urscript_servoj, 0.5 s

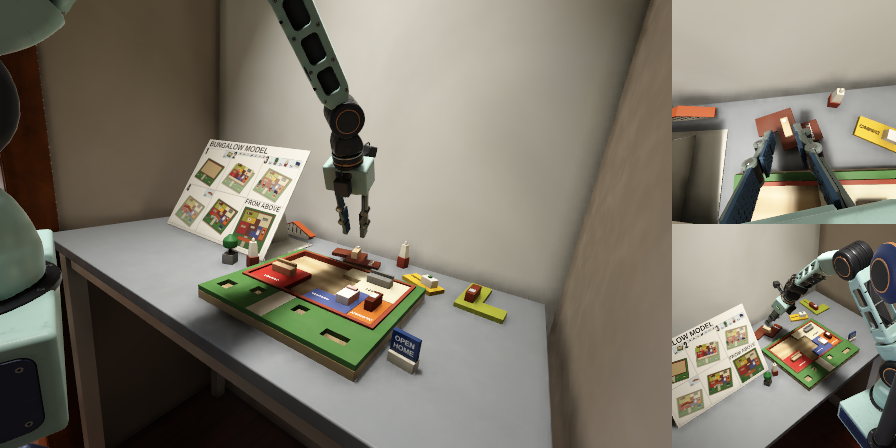R joints -20 34 -12 103 -134 -19 -55, 641 149 98, 45 21 -87, 43 -90 0, 32. Torso joints 338. Base. Camera 109 -352 283, 66 71 -24, 74 -66 10
servoj([-0.3422, 0.5991, -0.2059, 1.8005, -2.3374, -0.3278, -0.9606])
rq_move(195)
set_torso([0.338])
set_base([0.000, 0.000, 0.0000])

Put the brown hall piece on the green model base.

servoj([-0.3463, 0.7224, -0.2277, 1.6441, -2.3904, -0.4205, -0.9461])
